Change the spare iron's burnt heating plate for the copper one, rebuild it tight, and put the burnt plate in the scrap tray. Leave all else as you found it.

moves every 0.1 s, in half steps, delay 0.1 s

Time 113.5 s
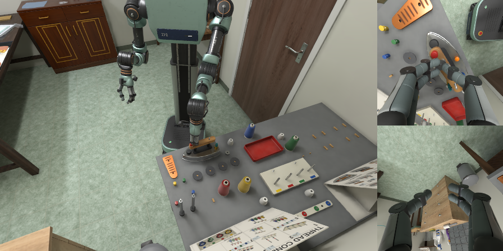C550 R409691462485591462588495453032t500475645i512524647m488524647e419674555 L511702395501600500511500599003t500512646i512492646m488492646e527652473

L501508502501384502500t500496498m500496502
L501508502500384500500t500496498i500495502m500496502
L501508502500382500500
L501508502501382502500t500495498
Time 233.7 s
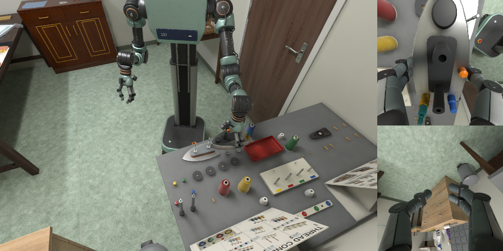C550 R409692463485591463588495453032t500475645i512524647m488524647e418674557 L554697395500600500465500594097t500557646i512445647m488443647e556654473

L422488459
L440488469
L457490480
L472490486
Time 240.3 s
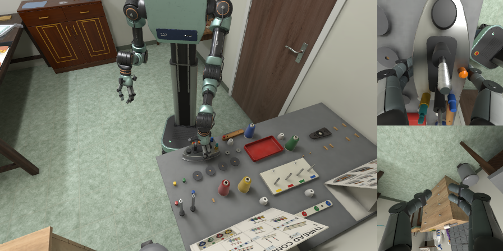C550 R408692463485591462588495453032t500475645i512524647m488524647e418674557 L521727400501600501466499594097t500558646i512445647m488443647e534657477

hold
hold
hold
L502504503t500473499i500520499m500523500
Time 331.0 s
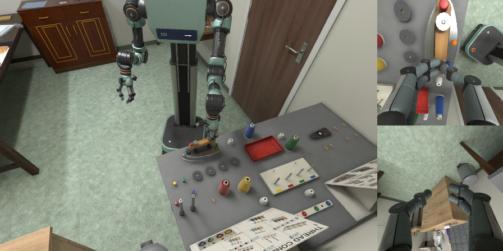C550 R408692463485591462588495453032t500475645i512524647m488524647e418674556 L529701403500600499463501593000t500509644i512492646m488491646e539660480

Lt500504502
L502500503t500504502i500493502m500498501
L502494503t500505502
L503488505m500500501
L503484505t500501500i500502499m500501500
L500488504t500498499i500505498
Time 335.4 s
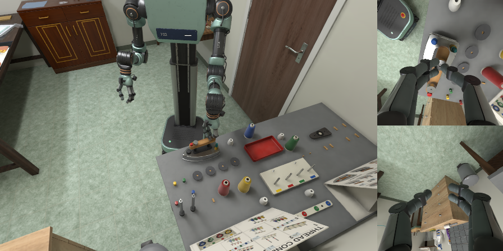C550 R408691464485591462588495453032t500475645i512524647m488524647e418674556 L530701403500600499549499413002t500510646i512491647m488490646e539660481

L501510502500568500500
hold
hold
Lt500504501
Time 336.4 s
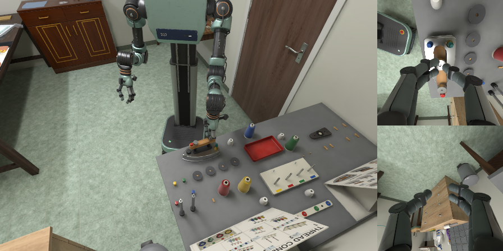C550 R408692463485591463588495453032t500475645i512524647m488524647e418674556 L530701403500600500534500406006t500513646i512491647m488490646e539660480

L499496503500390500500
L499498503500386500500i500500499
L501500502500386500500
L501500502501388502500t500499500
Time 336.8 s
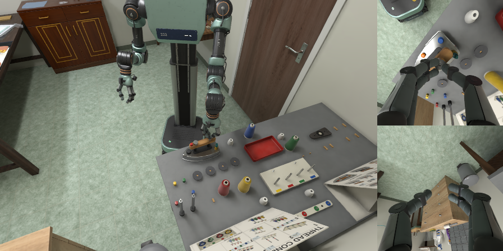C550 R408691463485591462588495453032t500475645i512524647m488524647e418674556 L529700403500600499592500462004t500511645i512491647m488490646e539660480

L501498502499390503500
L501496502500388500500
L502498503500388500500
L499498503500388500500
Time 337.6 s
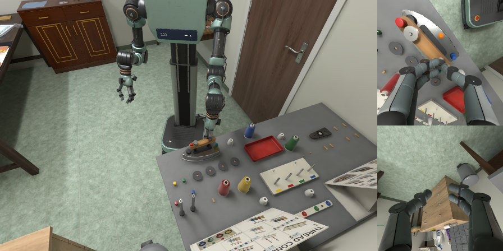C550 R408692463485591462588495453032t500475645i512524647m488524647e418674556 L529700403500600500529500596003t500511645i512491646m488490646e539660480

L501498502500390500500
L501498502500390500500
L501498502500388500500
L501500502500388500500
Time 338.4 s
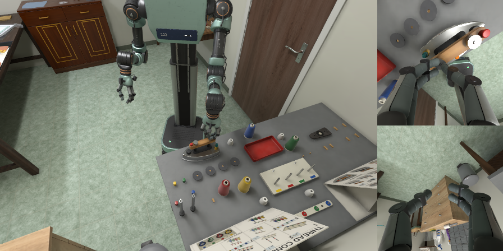C550 R408692463485591462588495453032t500475645i512524647m488524647e418674556 L529701403500600499400500509003t500511645i512491646m488490646e539660481

L501498502501388502500
L501498502500388500500
L501500502500396500500
L501506502500436500500
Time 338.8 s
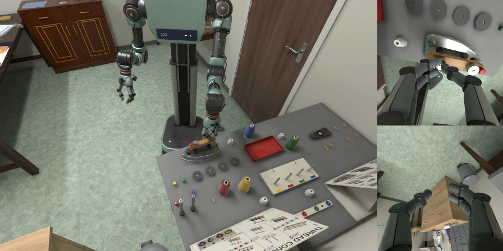C550 R408692463485591462588495453032t500475645i512524647m488524647e418674556 L529700403500600500420500440003t500511645i512491646m488490646e539660480

L502512503500484500500
L502510503500542500500
L502510503500590500500
L502510503502610499500
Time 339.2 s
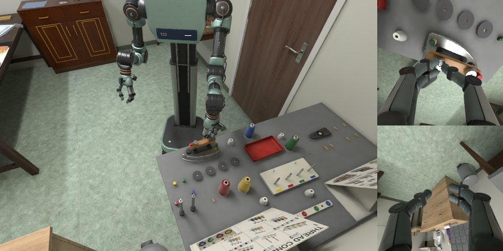C550 R408692464485591462588495453032t500475645i512524647m488524647e418674556 L529701403499600499413499451003t500510645i512491646m488490646e539660480

L502510503501616497500m500500501
L502510503501614497500t500501501
L502510503500612500500i500500501
L502510503500616500500
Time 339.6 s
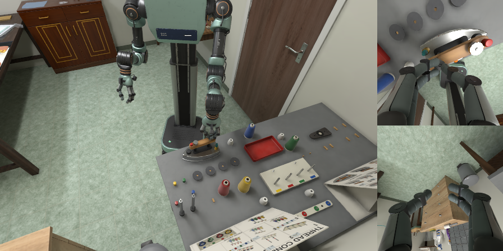C550 R408692463485591462588495453032t500475645i512524647m488524647e418674556 L529701403500600499402500522002t500510645i512491646m488491646e539660480

L504510503502618499500
L504510503501614497500
L502510503499614498500t500501501
L502510503500614500500i500499500
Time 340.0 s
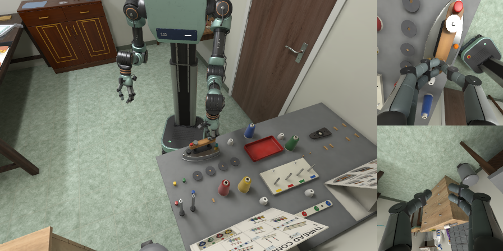C550 R408692463485591462588495453032t500475645i512524647m488524647e418674556 L529701403500600499452501588002t500510645i512491647m488491647e539660480

L504510503502614499500
L503510501502614499500
L503510501499616498500t500502501m500498501
L503510501500616500500
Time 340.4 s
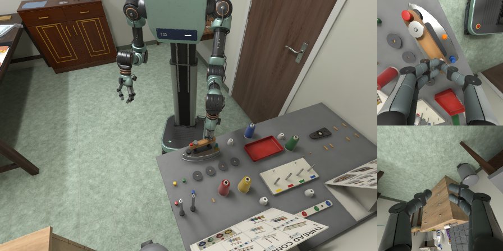C550 R408692464485591462588495453032t500475645i512524647m488524647e418674556 L529701403500600500532500595002t500510645i512491647m488491647e539660480

L503510501500616500500
L503510501500614500500m500498500
L503510501500614500500
L501510502500614500500
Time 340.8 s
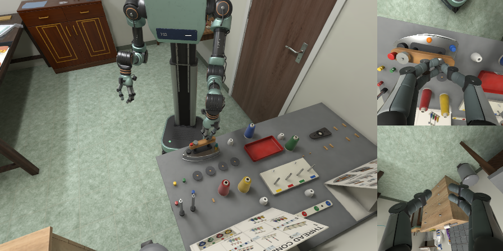C550 R408691464485591462588495453032t500475645i512524647m488524647e418674556 L529701403500600500596500529003t500510645i512490647m488491647e539660480

L501510502500614500500
L501510502500616500500
L501510502500616500500
L501510502500614500500
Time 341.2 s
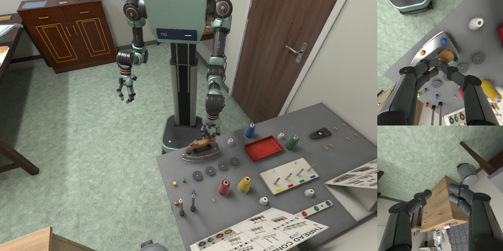C550 R408691463485591462588495453032t500475645i512524647m488524647e418674556 L529701403500600500586500448003t500510645i512490647m488490646e539660480

L501510502500614500500
L501510502500614500500i500501500
L501510502500606500500
L501510502500568500500m500500501
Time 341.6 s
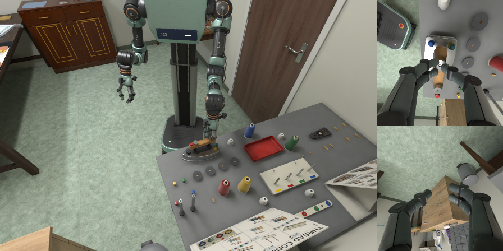C550 R408691463485591462588495453032t500475645i512524647m488524647e418674556 L530701403500600499531499405003t500510645i512490646m488490646e539660480

L501510502500528500500
hold
hold
L501504502t500502501
L501496502501494502500
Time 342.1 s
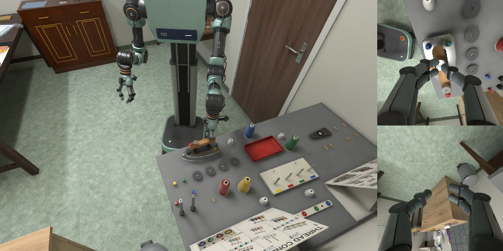C550 R408691464485591462588495453032t500475645i512524647m488524647e418674556 L529701403500600499511499401003t500510646i512490647m488490647e539660480

L501496502501456502500t500502501
L501496502500414500500
L500496504500392500500t500499499m500501499
L500498504500388500500i500499500
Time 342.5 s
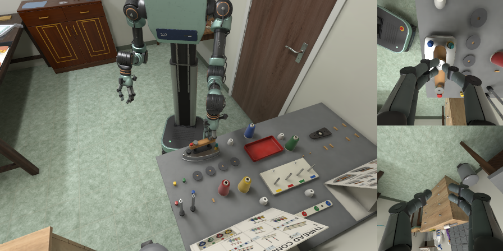C550 R408692463485591463588495453032t500475645i512524647m488524647e418674556 L530701403500600500550500414005t500512646i512491646m488490647e539660480

L499498503500386500500
L501498502500390500500
L501498502500388500500
L501498502501386502500
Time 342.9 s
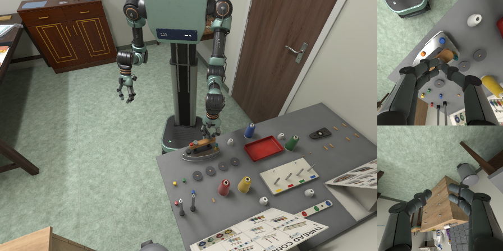C550 R408691463485591462588495453032t500475645i512524647m488524647e418674556 L529701403500600499595500469003t500511645i512490646m488491646e539660481

L499498503499388503500
L501498502500390500500
L501500502500386500500
L501498502500386500500
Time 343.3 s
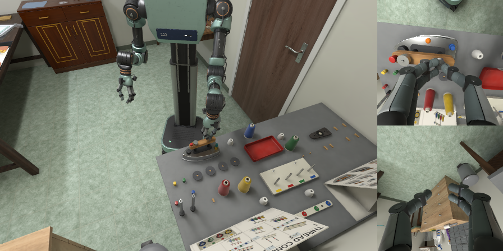C550 R408691463485591462588495453032t500475645i512524647m488524647e418674556 L529701403500600500586500551003t500511645i512490647m488491646e539660481

L501498502500386500500
L501498502500388500500
L499498503498388501500
L499498503498388501500
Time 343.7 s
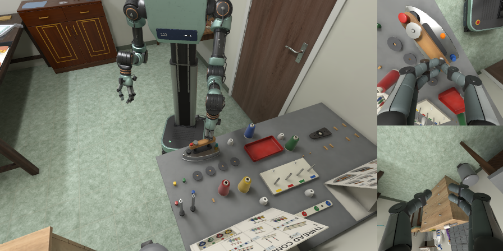C550 R408692463485591462588495453032t500475645i512524647m488524647e418674556 L530701403500600500509500600003t500511645i512490647m488491646e539660481

L501498502501390502500
L501498502501388502500
L501498502500388500500
L501500502500390500500
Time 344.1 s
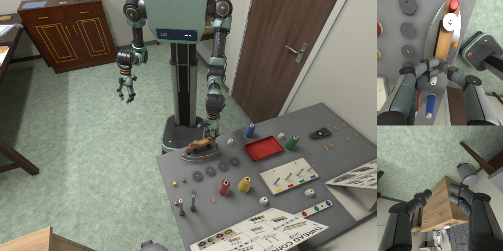C550 R408691463485591462588495453032t500475645i512524647m488524647e418674556 L529701403500600500440500580003t500511645i512490647m488491646e539660480

L501498502500390500500
L501498502500390500500
L499498503498388501500
L499498503498386501500
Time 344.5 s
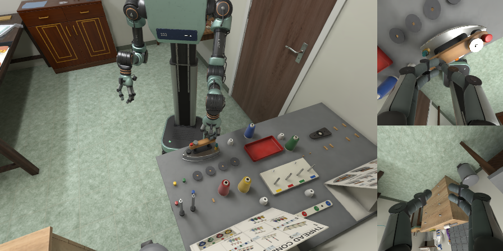C550 R408692463485591462588495453032t500475645i512524647m488524647e418674556 L530701403500600500400500510003t500511645i512490647m488491646e539660480

L501498502500388500500
L501500502500394500500
L501506502500434500500
L501512502500484500500
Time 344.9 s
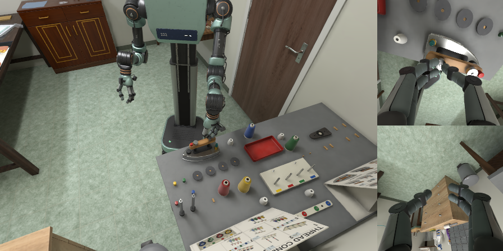C550 R408692463485591462588495453032t500475645i512524647m488524647e418674556 L529701403500600499425500434003t500511645i512490647m488491646e539660481

L501510502500542500500
L501510502500588500500
L501510502502608499500t500500501
L502510503502614499500i500501501
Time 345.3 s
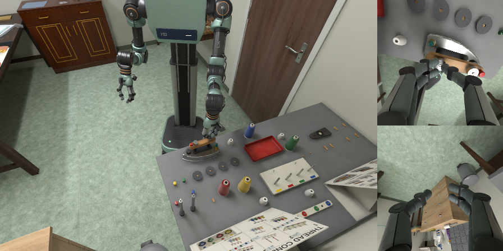C550 R408691464485591462588495453032t500475645i512524647m488524647e418674556 L529701403500600499412499452003t500510645i512490646m488491646e539660480

L502510503502614499500m500499501
L502510503500616500500t500501501
L502510503500614500500
L502512503502616499500
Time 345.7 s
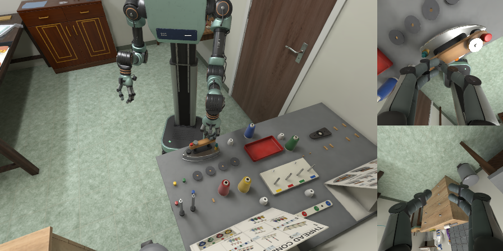C550 R408692463485591462588495453032t500475645i512524647m488524647e418674556 L529701403500600499405500532002t500510645i512490647m488491647e539660480

L502512503501616497500
L502512503499614498500t500501501
L502512503500616500500
L504512503502614499500
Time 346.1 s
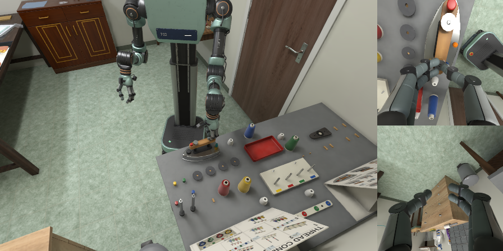C550 R408692464485591462588495453032t500475645i512524647m488524647e418674556 L529701403500600499462501592002t500510645i512491647m488490647e539660481

L504512503502614499500
L504512503501614497500i500500499
L504512503499614498500
L504512503500614500500t500502500
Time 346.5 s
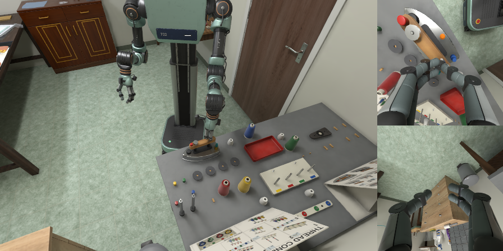C550 R408692464485591462588495453032t500475645i512524647m488524647e418674556 L529701403500600499552501586002t500510646i512491647m488490647e539660480

L503512501500614500500
L503512501500614500500m500501500
L503512501500616500500
L503510501500616500500t500501501
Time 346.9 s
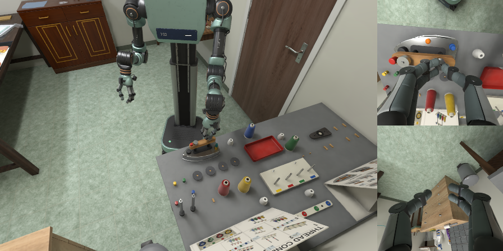C550 R408691464485591462588495453032t500475645i512524647m488524647e418674556 L529701403500600499596501529003t500511645i512491646m488491646e539660480

L503510501499616498500
L503510501499612498500m500499500
L501510502502616499500
L501510502502616499500t500502502i500500501
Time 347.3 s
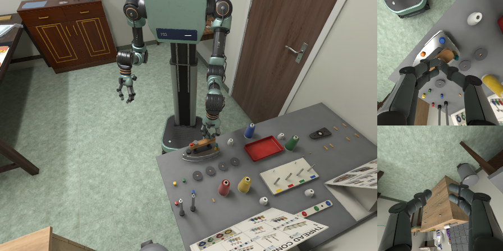C550 R408691463485591462588495453032t500475645i512524647m488524647e418674556 L529701403500600499586500449002t500510645i512491646m488491646e539660481

L501510502500618500500
L502510503500608500500i500500501
L502512503500570500500
hold
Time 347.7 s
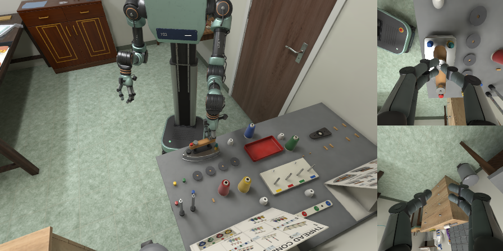C550 R408691463485591462588495453032t500475645i512524647m488524647e418674556 L529701403500600499521499402002t500510645i512490647m488490646e539660480

hold
Lt500503501
L502510503t500504501
L502504503
L501498502502494499500
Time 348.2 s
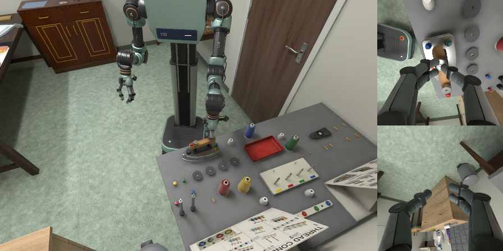C550 R408692463485591462588495453032t500475645i512524647m488524647e418674556 L529701403500600499510499401002t500510645i512491646m488490646e539660481

L501496502500456500500
L501496502501414502500t500502501i500499500
L502496503501392502500t500499500
L502498503500388500500t500498499
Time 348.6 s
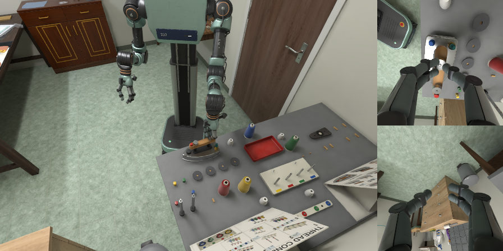C550 R408692463485591463588495453032t500475645i512524647m488524647e418674556 L529701403500600500551500414005t500513646i512491647m488490646e539660481

L499498503500390500500
L499498503500390500500
L501498502500390500500t500499500
L501500502500388500500
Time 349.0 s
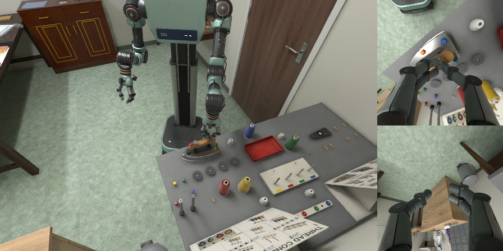C550 R408691463485591462588495453032t500475645i512524647m488524647e418674556 L529701403500600500598500480004t500511645i512490647m488490646e539660480

L501498502498386501500
L501498502498390501500
L501498502501388502500
L501498502501388502500
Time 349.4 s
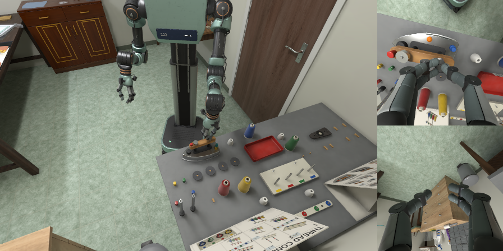C550 R408691463485591462588495453032t500475645i512524647m488524647e418674556 L529701403500600499580500560003t500511646i512490647m488490646e539661481

L501498502500388500500
L499498503500388500500
L499498503500390500500
L501498502498386501500
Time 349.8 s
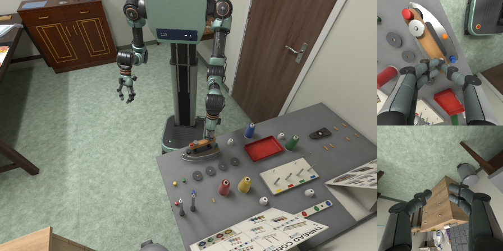C550 R408692463485591462588495453032t500475645i512524647m488524647e418674556 L529701403500600500499500600003t500511646i512490647m488490646e539660480

L501498502498388501500
L501498502501388502500
L501498502501390502500
L501500502500386500500
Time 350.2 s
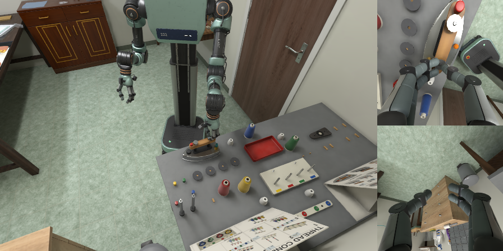C550 R408691463485591462588495453032t500475645i512524647m488524647e418674556 L529701403500600500432500574003t500511646i512490647m488490646e539660480

L499500503500390500500
L499498503500388500500
L501498502500390500500
L501498502500388500500
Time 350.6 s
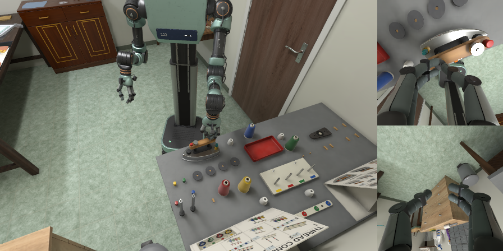C550 R408692463485591462588495453032t500475645i512524647m488524647e418674556 L529701403500600500400500500003t500511646i512490647m488490646e539660480

L501498502500386500500
L501498502500394500500
L501506502498434501500
L501512502498482501500
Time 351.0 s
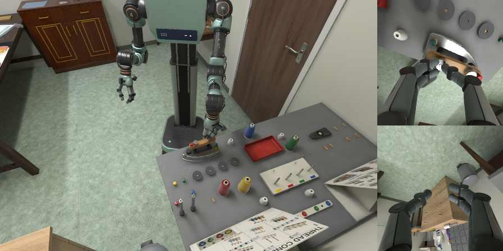C550 R408692463485591462588495453032t500475645i512524647m488524647e418674556 L529701403500600500429500430003t500511646i512490647m488490646e539660480

L502512503500542500500
L502512503502588499500
L502512503502612499500t500501500i500501500
L502512503502614499500
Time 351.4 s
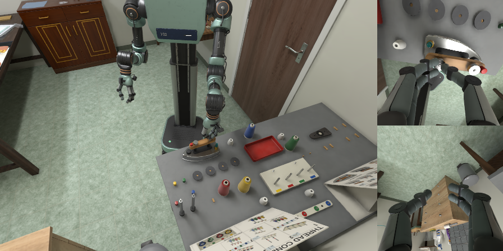C550 R408692464485591462588495453032t500475645i512524647m488524647e418674556 L529701403500600499408499462003t500510645i512490646m488490646e539660480

L502512503501614497500
L502512503501618497500t500501501m500500501
L502510503502614499500
L502512503502614499500
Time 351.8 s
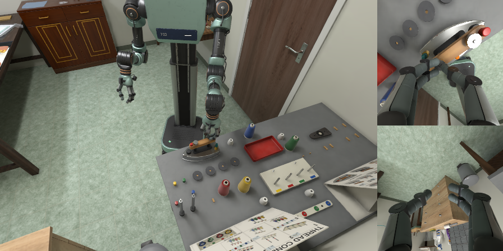C550 R408692464485591462588495453032t500475645i512524647m488524647e418674556 L529702403500600499414500552003t500510645i512490646m488491646e539660480

L502512503502616499500
L502512503500614500500m500499501
L504512503500614500500
L504512503499614498500
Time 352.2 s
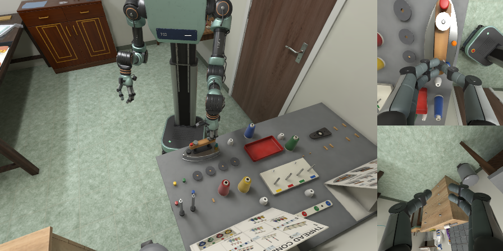C550 R408691464485591462588495453032t500475645i512524647m488524647e418674556 L529702403499600499471501596002t500510645i512491646m488491646e539660480

L504512503501616497500t500501501m500498501
L504512503502616499500
L504512503500614500500
L504512503500614500500m500497501
